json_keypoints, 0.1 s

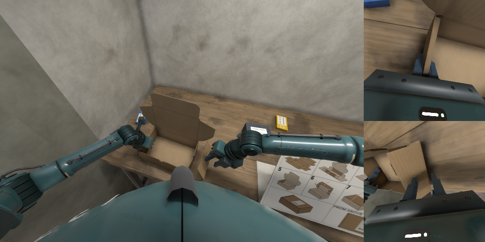R 368 -125 90, 15 39 -91, -35 -84 -42, 35. L 500 166 28, 42 -17 -89, -38 -92 -1, 9. Base. Head 0 48. Camera 106 0 630, 67 0 -74, 0 -100 0
{"right": {"points": [349.7, -172.4, 198.4, 377.7, -102.2, 101.2, 358.2, -148.3, 77.9]}, "left": {"points": [449.4, 186.7, 135.0, 494.8, 153.0, 28.2, 505.9, 179.9, 28.4]}, "base": [0.0, 0.0, 0.000], "head": [0.002, 0.837]}

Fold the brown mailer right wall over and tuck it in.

{"right": {"points": [359.6, -152.4, 208.3, 392.1, -71.9, 117.2, 365.5, -135.0, 83.8]}, "left": {"points": [448.0, 184.8, 127.2, 493.3, 151.6, 20.3, 503.6, 176.5, 20.3]}, "base": [0.0, 0.1, 0.000], "head": [0.000, 0.837]}
